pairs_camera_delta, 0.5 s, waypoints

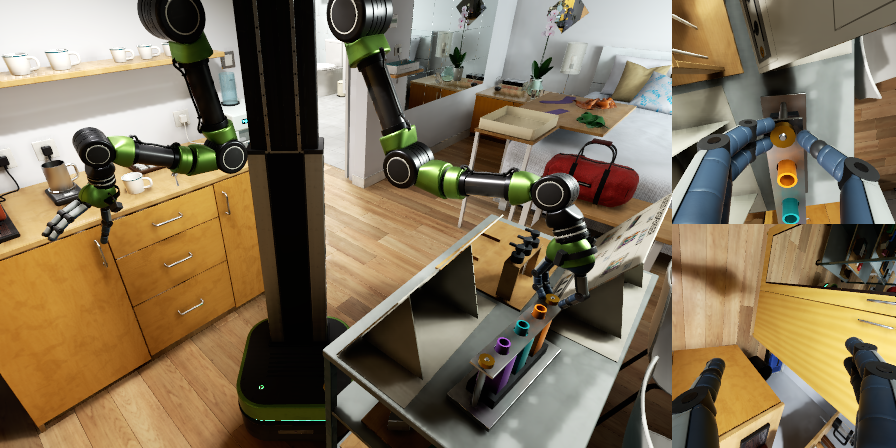R -643 30 988, -44 90 2, -29 -12 -95, 126, tips 0 -75 146, 12 74 147, -12 74 147. L 475 158 858, 0 85 53, 49 46 -74, 24, tips 0 23 145, 12 -18 147, -12 -19 147. Base. Camera 744, 0 -85 -53

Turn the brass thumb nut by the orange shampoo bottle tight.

R: position x=+0 y=+0 z=+0 index index_x=+0 index_y=+0 index_z=+0 middle middle_x=+0 middle_y=+0 middle_z=+0 | L: position x=+0 y=+1 z=+0 rotation rx=-0.2 ry=+14.9 rz=+8.8 grip=-23 thumb thumb_x=+0 thumb_y=-23 thumb_z=-10 index index_x=+0 index_y=+17 index_z=-7 middle middle_x=+0 middle_y=+18 middle_z=-8 | base forward=+0 left=+0 turn_left=+0.0
